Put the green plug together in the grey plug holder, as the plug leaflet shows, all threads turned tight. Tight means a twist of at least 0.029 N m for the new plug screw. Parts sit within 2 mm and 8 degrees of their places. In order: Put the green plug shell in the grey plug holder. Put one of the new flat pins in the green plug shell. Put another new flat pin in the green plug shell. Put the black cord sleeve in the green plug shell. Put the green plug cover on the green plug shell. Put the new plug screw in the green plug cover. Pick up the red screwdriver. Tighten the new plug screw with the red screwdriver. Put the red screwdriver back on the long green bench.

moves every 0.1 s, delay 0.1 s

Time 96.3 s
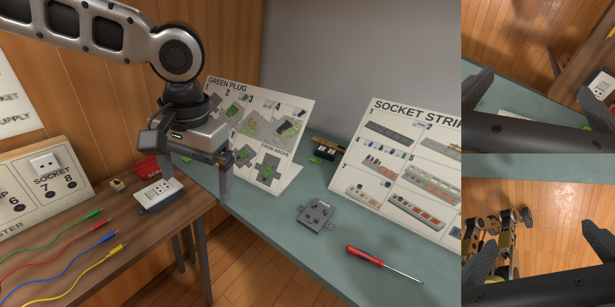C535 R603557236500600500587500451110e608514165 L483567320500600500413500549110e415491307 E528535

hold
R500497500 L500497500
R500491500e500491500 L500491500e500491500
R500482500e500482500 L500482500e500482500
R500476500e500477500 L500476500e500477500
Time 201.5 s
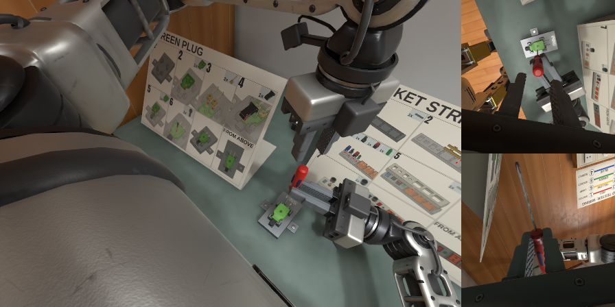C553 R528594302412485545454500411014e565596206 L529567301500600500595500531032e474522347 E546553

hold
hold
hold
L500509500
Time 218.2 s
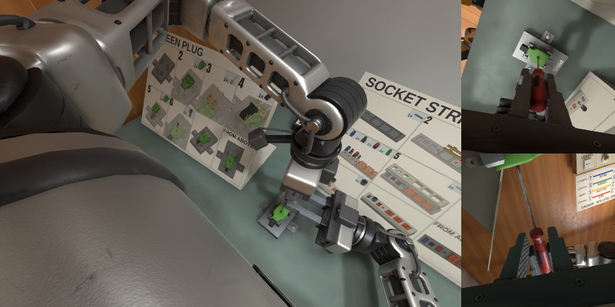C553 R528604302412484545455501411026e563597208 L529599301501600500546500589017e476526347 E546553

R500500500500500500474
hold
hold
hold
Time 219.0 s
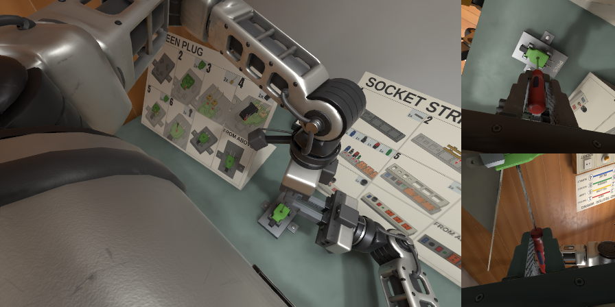C553 R528604302412484545455501411014e563597208 L529600301501600500545500589027e476526347 E546553

L501499500500496500500
L501499500500477500500e501497500
L500500500500456500500
L500500500501445500500
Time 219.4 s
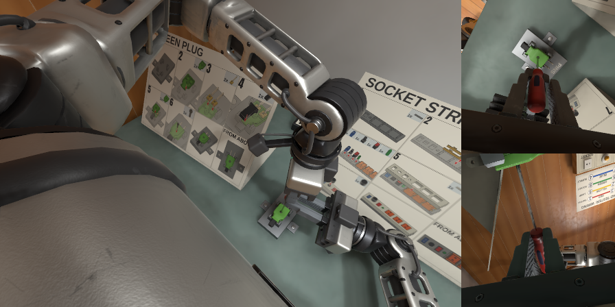C553 R528605302412484545455501411014e563597208 L529600301501600500524500597027e476526347 E546553

L500500501501443500500
L500500501500443499500
L499500501500442499500e498502499
L499500500500442500500
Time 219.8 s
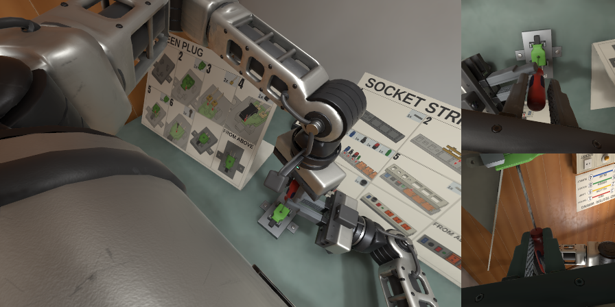C553 R528604302412484545455501411014e563597208 L529600302501600501443500582027e476528347 E546553

L499500500500443500500
L499500500500443500500
L499500500500443500500
L500500500500443500500e498503501
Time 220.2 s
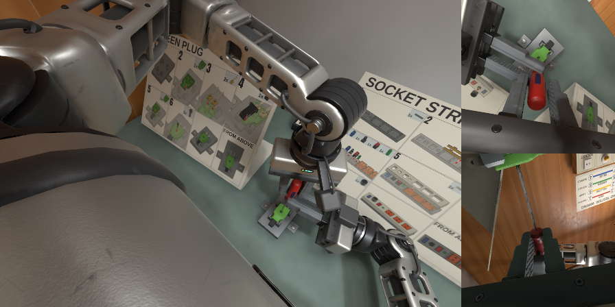C553 R528604302412484545455501411014e563597208 L529600302500600501401500512027e475529347 E546553

L500500500500443500500
L499500500500442500500
L499500500500442500500
L499500499501443500500e500502500
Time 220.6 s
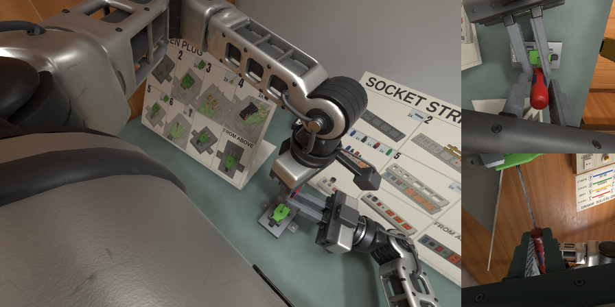C553 R528604302412484545455501411014e563597208 L529599302499600500425499434027e475531347 E546553

L500500499501443500500
L500500499500443500500
L500500500500443500500
L500500499500443500500
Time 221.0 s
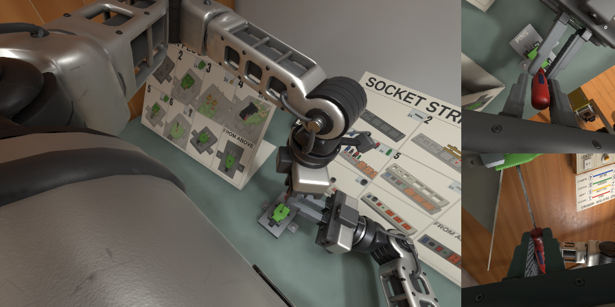C553 R528604302412484545455501411014e563597208 L528599301499600499500499400027e474533347 E546553

L501500499501443500500e500503500
L501500499501443500500
L501500500500442500500
L500500500500442500500
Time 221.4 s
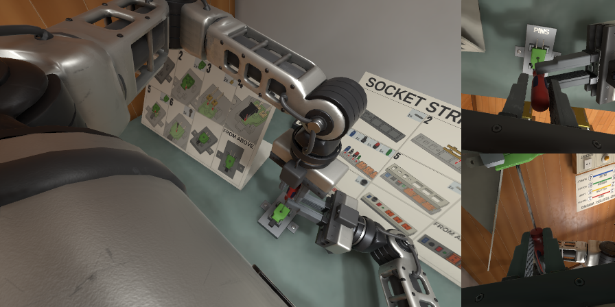C553 R528604302412484545455501411014e563597208 L529599301500600499575500433027e474535347 E546553

L500500500500443500500e498504500
L501500499501443500500
L501500500501447500500
L500500500500466500500
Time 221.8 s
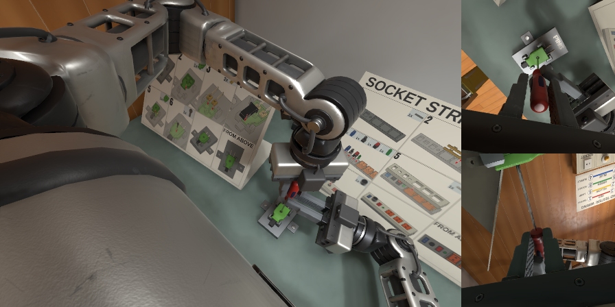C553 R528604302412484545455501411014e563597208 L529599301500600499599500511027e473538347 E546553

L500500500500487500473
L500500500500498500500
hold
hold
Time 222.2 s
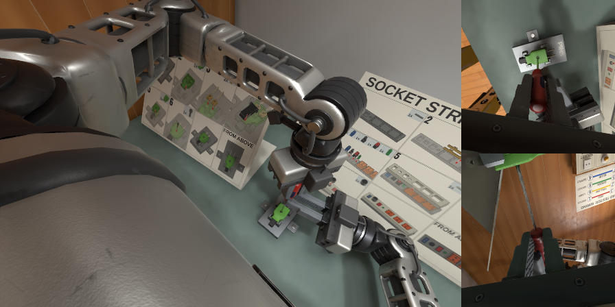C553 R528604302412484545455501411014e563597208 L529599301500600499595500531017e473539347 E546553

R500501500500500501512
hold
hold
R500499500500500500500
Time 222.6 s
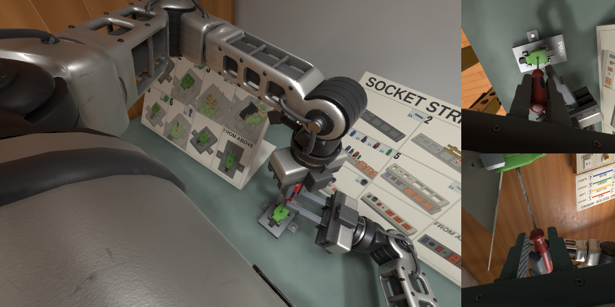C553 R528604302412484545455501411026e563597208 L529599301500600500595500531017e473539347 E546553

L500500500500504500500
R500500500 L500501500500523500500
L499502500500545500500e500494501
L499502500499555500500
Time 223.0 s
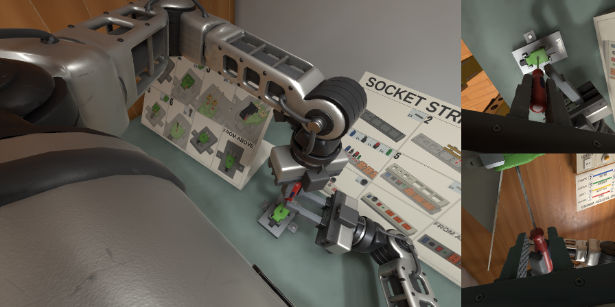C553 R528604302412484545455501411026e563597208 L529599301500600499600500509017e473539347 E546553

L499502500499557500500
L499502500500558500500
L499502500500558500500e503493500
L500502500500557500500
